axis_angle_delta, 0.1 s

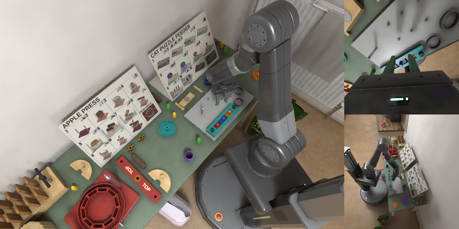R 393 23 99, -15 2 -99, -11 -99 -1, 34. Base. Camera -38 448 1068, 43 -15 -89, -39 -92 -3

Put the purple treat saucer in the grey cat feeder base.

position: 4.0 -3.9 -0.1; rotation: -0.25 -0.93 0.26 1.8
base: 0.0 0.0 0.0
